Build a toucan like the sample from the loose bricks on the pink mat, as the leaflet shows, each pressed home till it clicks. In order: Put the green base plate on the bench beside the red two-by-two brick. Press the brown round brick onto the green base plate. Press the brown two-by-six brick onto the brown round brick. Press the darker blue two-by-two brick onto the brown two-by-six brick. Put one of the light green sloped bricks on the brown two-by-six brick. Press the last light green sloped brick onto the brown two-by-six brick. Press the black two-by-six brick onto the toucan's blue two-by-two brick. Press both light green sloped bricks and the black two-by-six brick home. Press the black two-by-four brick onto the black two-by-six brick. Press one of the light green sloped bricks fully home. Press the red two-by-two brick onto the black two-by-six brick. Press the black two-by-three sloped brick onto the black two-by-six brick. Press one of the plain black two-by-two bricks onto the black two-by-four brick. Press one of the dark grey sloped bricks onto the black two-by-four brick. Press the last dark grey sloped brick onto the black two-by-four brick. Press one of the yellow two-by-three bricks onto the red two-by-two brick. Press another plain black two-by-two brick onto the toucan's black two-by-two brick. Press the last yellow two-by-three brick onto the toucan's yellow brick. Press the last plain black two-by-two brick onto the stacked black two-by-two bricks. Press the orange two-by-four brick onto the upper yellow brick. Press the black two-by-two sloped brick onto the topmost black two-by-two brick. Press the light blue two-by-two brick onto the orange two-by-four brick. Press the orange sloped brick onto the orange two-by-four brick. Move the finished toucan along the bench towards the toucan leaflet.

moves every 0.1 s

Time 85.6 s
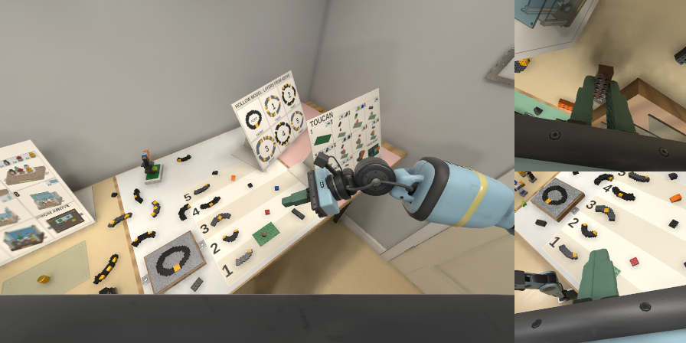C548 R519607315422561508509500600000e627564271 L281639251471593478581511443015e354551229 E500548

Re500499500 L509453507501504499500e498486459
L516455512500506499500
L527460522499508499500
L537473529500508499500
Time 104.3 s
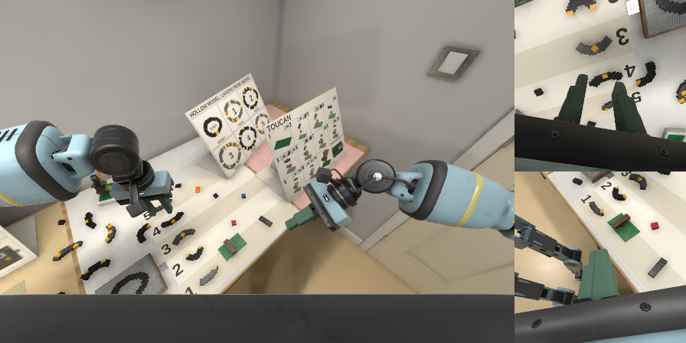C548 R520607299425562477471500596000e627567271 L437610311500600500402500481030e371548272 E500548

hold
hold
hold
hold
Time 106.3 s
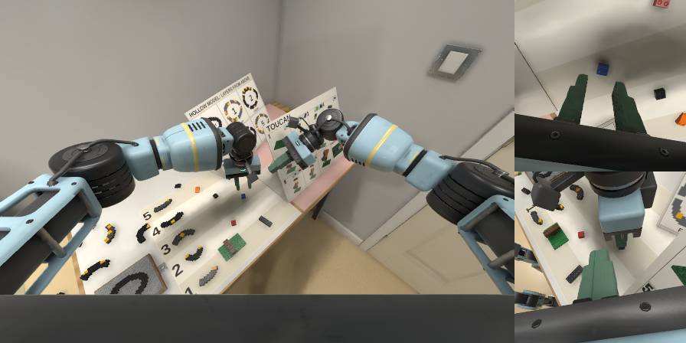C548 R511607345425562478472500596000e596568294 L489632348500600499402500481030e429562302 E500548

hold
hold
L498510500e500502499
L497521500500501500500e501507498
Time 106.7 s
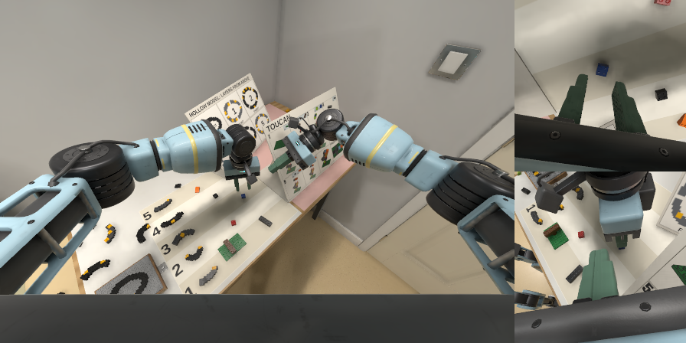C548 R511607345425562478472500596000e596568294 L488635348500600500402500482030e428562302 E500548

L497525499
L498523499500501500500
L499519500
L500516500
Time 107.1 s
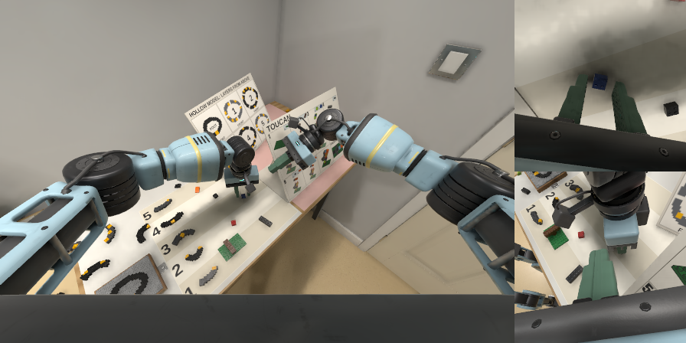C548 R511607345425562478472500596000e596568294 L488645348500600500401500483030e430567301 E500548

L500510500
hold
hold
hold
L500500500500500500470
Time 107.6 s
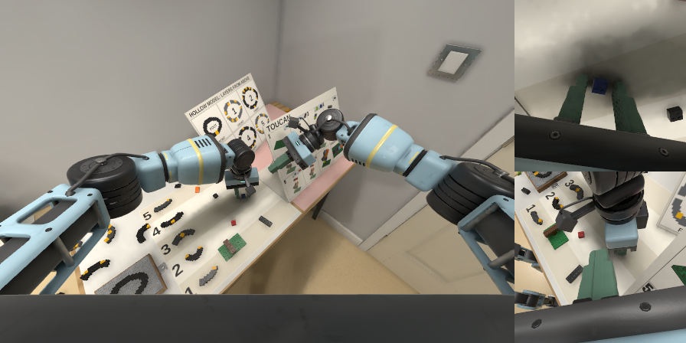C548 R511607345425562478472500596000e596568294 L488646348500600500401500483030e430569301 E500548

hold
hold
hold
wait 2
R502500493 L500493500500499500500
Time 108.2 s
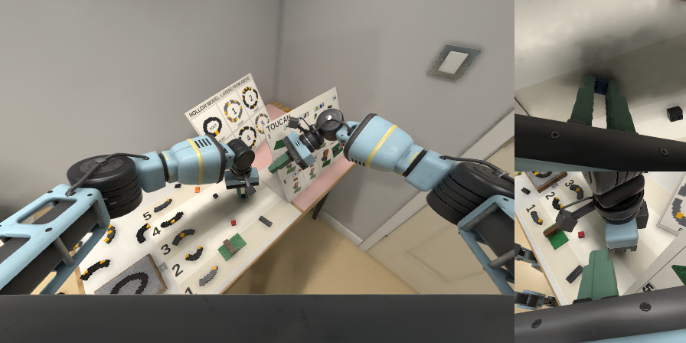C548 R511607345425562478472500596000e596568294 L488646348500600500401500483014e430569301 E500548

R505500479 L500482500500498500500
R508500464 L500469500500495500500
R511500454 L500459500500492500500e490477504
R512500449 L500454500500490500500e491474504
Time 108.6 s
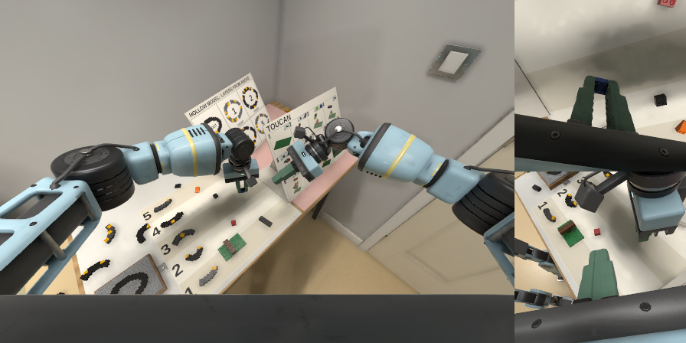C548 R514607331425562478472500596000e608569287 L488634348500600500403500476014e427562302 E500548

R512500448 L500453500500489500500e492475503
R512500448 L503456496500489500500e494478502
R512500448 L507459489499489500500e496480502
R510500454 L510468485499490500500e498484501
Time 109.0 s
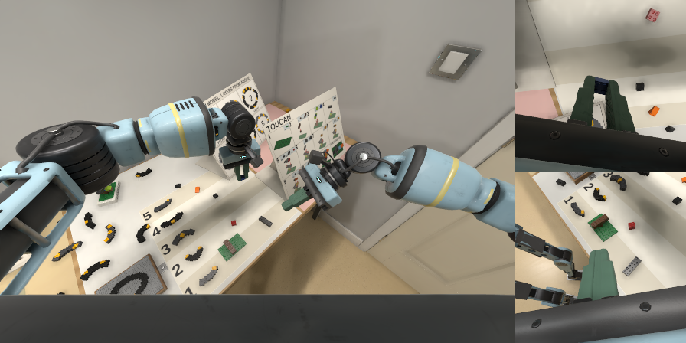C548 R519607309425562478472500596000e622567275 L489615345500600500408500460014e424552303 E500548

R508500466 L510482484500493500500
R504499480 L508493488500496500500
R501500492 L503499495
hold
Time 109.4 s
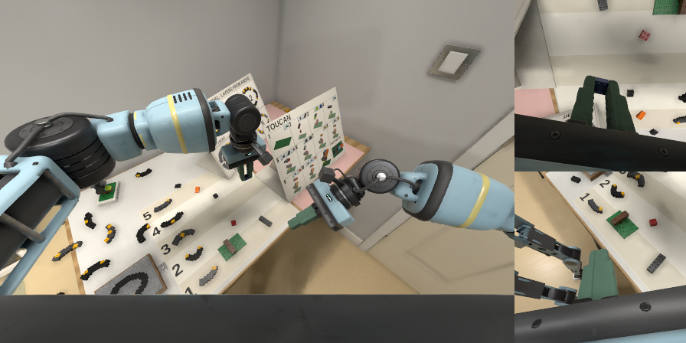C548 R521607299425562478472500596000e627566270 L492610340500600500411500454014e424550303 E500548

R500500500
L500500500
B496499503
B486495513
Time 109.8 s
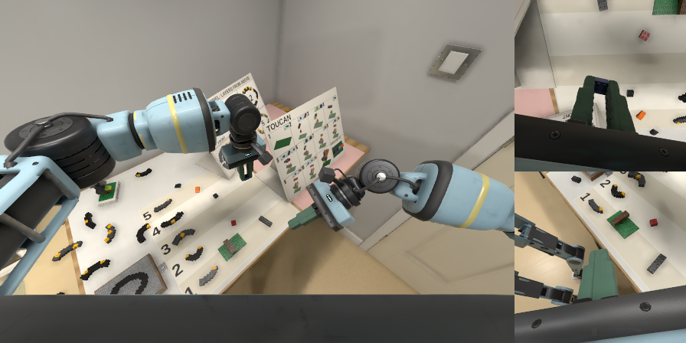C548 R522607298425562478472500596000e627566269 L492610340500600500411500454014e424550303 E500548

R500500499500500501500 B473488526
B460482538
B451478546
B448477549
